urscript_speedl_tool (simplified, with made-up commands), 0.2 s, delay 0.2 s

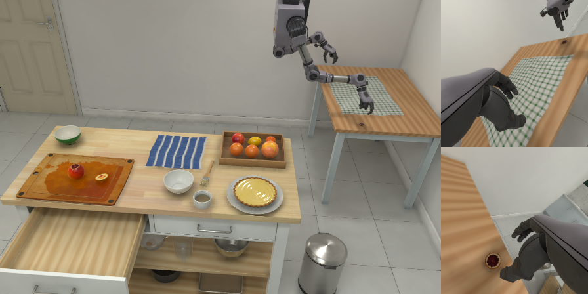R 1028 1327 2308, 0 100 0, 50 0 -87, 68, tips 15 5 125, 24 88 126, 5 88 125, -11 40 66, -27 38 60. L 890 1214 2861, 12 99 -5, -86 13 49, 44, tips 15 -17 124, 23 -76 125, 5 -76 125, -11 -40 66, -27 -38 60. Base. Camera 1452, 1 58 81, 100 -2 0

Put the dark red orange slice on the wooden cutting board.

right: speedl(in_tool([0.003, 0.005, 0.152, 0.01, -0.01, -0.02]), a=5)
right: rq_move(75)
right: set_thumb([0.000, 0.000, 0.000])
right: set_index([0.000, 0.000, 0.000])
right: set_middle([0.000, 0.000, 0.000])
right: set_ring([0.000, 0.000, 0.000])
right: set_little([0.000, 0.000, 0.000])
left: speedl(in_tool([0.000, 0.000, 0.000, 0.00, 0.00, 0.00]), a=5)
left: rq_move(138)
left: set_thumb([0.000, 0.000, 0.000])
left: set_index([0.000, 0.000, 0.000])
left: set_middle([0.000, 0.000, 0.000])
left: set_ring([0.000, 0.000, 0.000])
left: set_little([0.000, 0.000, 0.000])
set_base([0.000, 0.000, 0.00])
